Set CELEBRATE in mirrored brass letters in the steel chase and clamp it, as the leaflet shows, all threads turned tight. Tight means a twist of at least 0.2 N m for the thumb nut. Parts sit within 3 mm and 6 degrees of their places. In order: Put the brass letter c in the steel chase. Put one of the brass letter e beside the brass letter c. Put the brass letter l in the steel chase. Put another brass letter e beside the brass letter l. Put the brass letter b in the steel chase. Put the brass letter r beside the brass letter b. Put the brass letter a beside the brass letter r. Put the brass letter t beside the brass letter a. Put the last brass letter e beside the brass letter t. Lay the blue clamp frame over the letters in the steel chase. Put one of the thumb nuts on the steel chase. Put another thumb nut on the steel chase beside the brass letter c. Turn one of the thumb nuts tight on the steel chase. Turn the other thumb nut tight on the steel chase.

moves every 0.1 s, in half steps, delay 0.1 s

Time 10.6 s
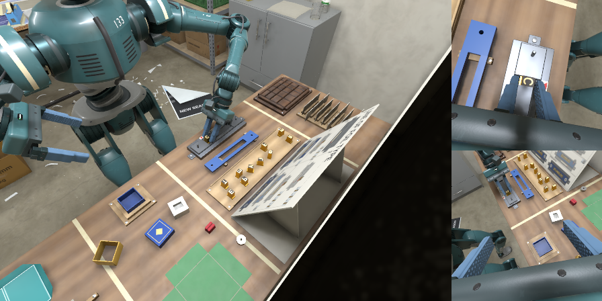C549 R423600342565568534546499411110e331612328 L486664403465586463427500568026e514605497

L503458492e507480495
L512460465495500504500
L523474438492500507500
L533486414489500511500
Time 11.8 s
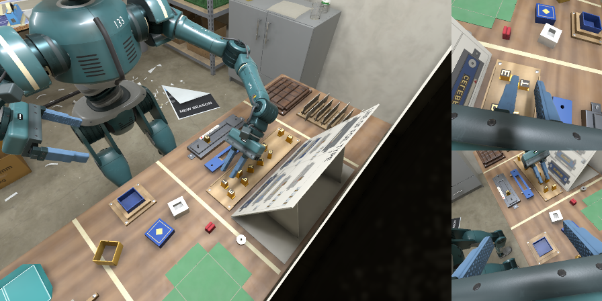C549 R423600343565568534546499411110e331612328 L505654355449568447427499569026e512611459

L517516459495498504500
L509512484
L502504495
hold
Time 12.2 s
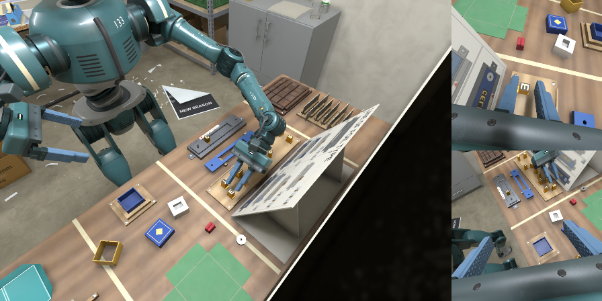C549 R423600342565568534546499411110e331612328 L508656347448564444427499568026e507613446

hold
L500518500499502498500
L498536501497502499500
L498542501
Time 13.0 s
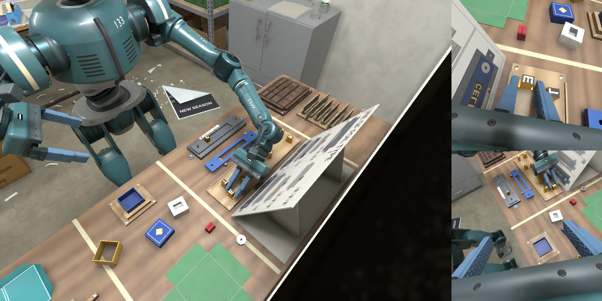C549 R423600342565568534546499411110e331612328 L507665347448564444427501569026e505616445

hold
L501500502500500500474
hold
hold
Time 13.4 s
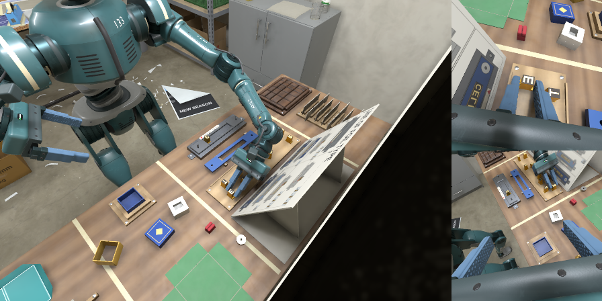C549 R423600342565568534546499411110e331612328 L507665347448564444427501569019e504616445

hold
L500496500
L500476500
L500454500
L497444510
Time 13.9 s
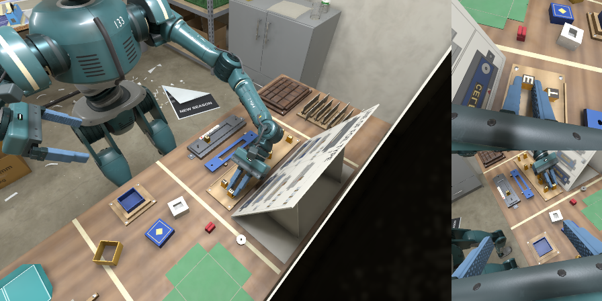C549 R423600342565568534546499411110e331612328 L507663347448564444427501569017e505616445

L492444524
L483466556
L474486583e530498600
L469498598
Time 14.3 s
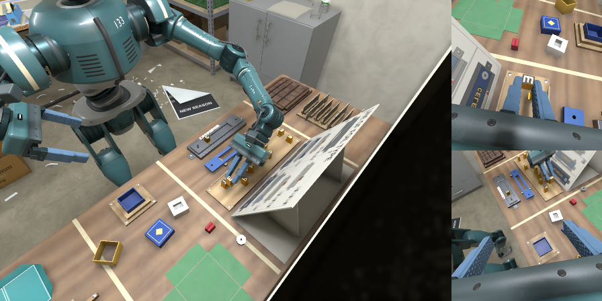C549 R423600342566568534546499411110e331612328 L505653353448565444427501569017e511613455

L466500601
L467502598
L467500598
L468498596501502502500
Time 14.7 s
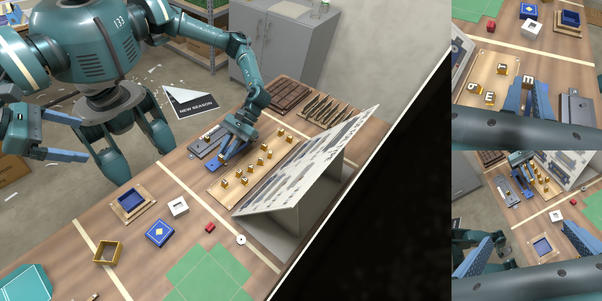C549 R423600342566568534546499411110e331612328 L499653375448564444427501568017e514612480

L467500598
L469500598
L471502591
L479508564
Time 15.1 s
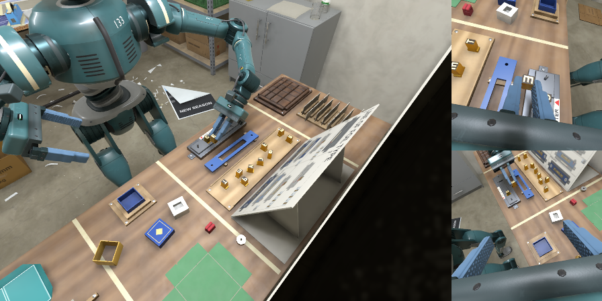C549 R423600342565568534546499411110e331612328 L492652396447564444427500569017e512608501

L488516537
L497512514503500501500
hold
L500500500
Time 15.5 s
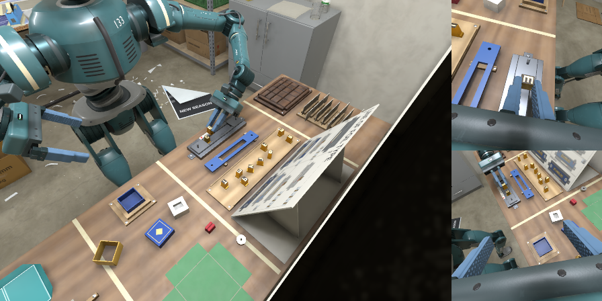C549 R423600342565568534546499411110e331612328 L489655406447564445427499569017e509606510

hold
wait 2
L499518498497500499500
L499534498497498499500
L497538499
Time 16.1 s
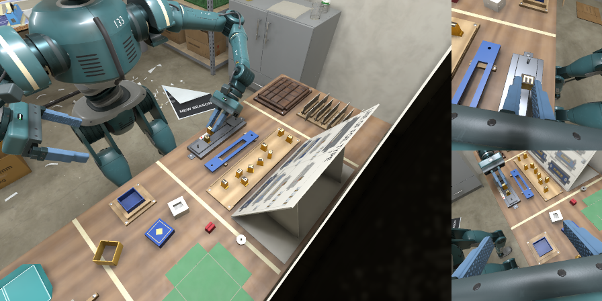C549 R423600342565568534546499411110e331612328 L489656406447564445428500569017e509606510

L499530498
L497520497
L497512497
hold
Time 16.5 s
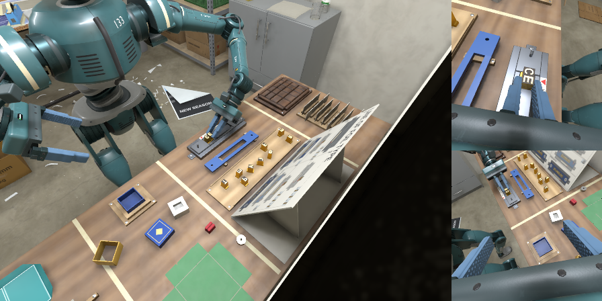C549 R423600342565568534546499411110e331612328 L488663405448564444427500568017e508609509

L500502500500500500510
L500502500500500500509
hold
hold
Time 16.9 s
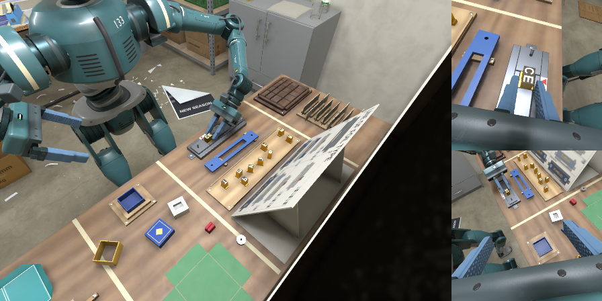C549 R423600342565568534546499411110e331612328 L488663405448564444427500568027e508610509

hold
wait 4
L501478497
L508458493503498497500e508478499
L534462476515488488500e517474478
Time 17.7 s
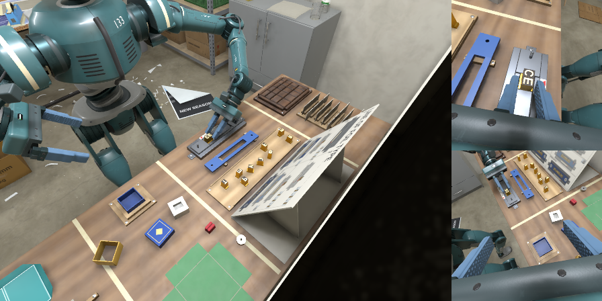C549 R423600342565568534546499411110e331612328 L488660405448564444427500568026e508609509

L561480459528478478500
L582496445537472473500
L594502438542468471500
L595504440546466474500
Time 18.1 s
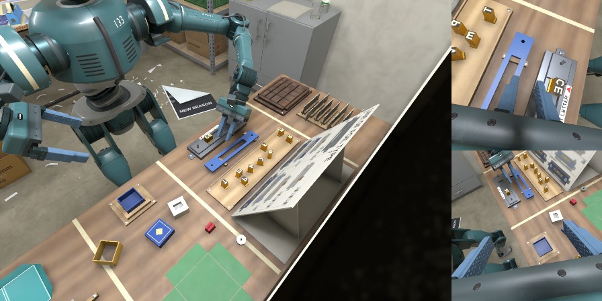C549 R423600342565568534546499411110e331612328 L502657395469583453417500555026e513605499

L597504439549464477500
L594504443550466479500
L589502447549468481500
L570502458540474487500
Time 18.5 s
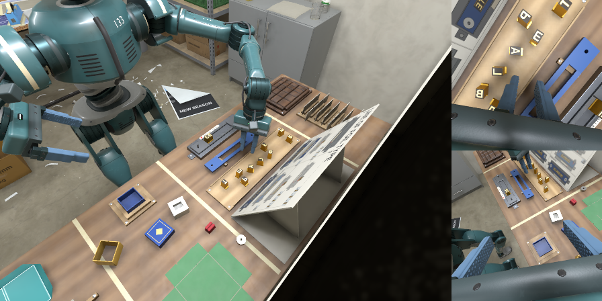C549 R423600342565568534546499411110e331612328 L523657382493598482405500532026e517601471

L548500469529480491500
L524502484516490496500
hold
L501502502
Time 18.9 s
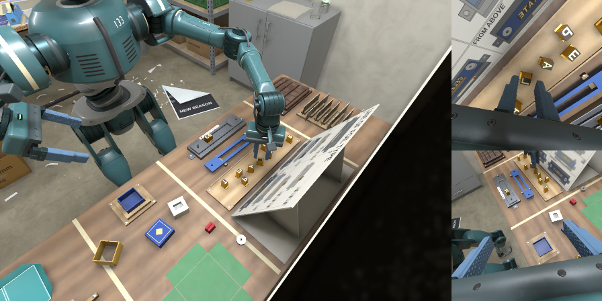C549 R423600342565568534546499411110e331612328 L532657377500600500402500520026e512597449

hold
hold
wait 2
L498502501
hold
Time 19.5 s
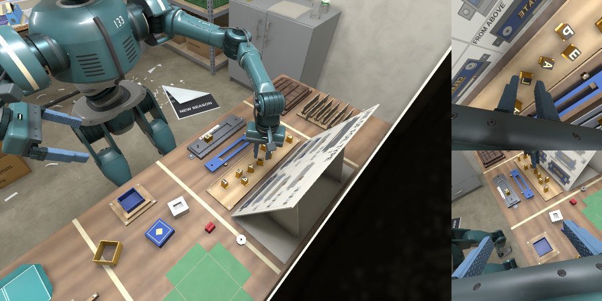C549 R423600342565568534546499411110e331612328 L532657377500600500402500521026e512597449

hold
hold
L501518502500498500500
L501536502
L501542502500498500500
